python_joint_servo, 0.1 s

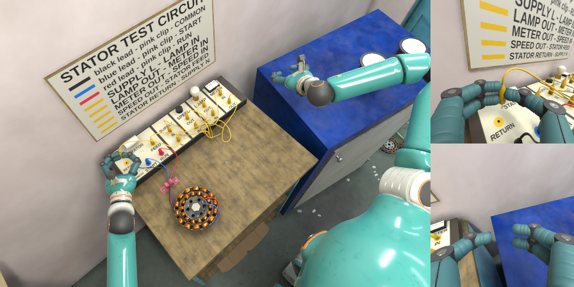R joints 147 98 -124 128 41 -75 -169, 568 -415 147, 73 -44 -53, -52 -85 -1, 29, tips 0 -24 129, 12 23 131, -12 23 131. L joints 88 64 -67 79 -118 -5 -67, 773 163 105, 80 -59 -9, -60 -80 1, 3, tips 0 11 129, 12 -9 130, -12 -11 130. Torso joints 386. Base. Camera 253 241 942, 34 -32 -88, -73 -68 -3
right.servo_j([2.566, 1.714, -2.168, 2.235, 0.715, -1.301, -2.941])
right.gripper.move(0.029)
right.move_thumb(0.000, -0.024, 0.129)
right.move_index(0.012, 0.023, 0.131)
right.move_middle(-0.012, 0.023, 0.131)
left.servo_j([1.528, 1.117, -1.163, 1.376, -2.067, -0.094, -1.173])
left.gripper.move(0.003)
left.move_thumb(0.000, 0.011, 0.129)
left.move_index(0.012, -0.009, 0.130)
left.move_middle(-0.012, -0.011, 0.130)
torso.move(0.386)
base.move(0.000, 0.000, 0.000)

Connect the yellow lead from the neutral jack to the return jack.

right.gripper.move(0.030)
right.move_thumb(0.000, -0.024, 0.130)
left.servo_j([1.485, 1.088, -1.121, 1.352, -2.093, -0.099, -1.230])
left.gripper.move(0.000)
left.move_thumb(0.000, -0.006, 0.116)
left.move_index(0.012, 0.005, 0.121)
left.move_middle(-0.012, 0.005, 0.121)
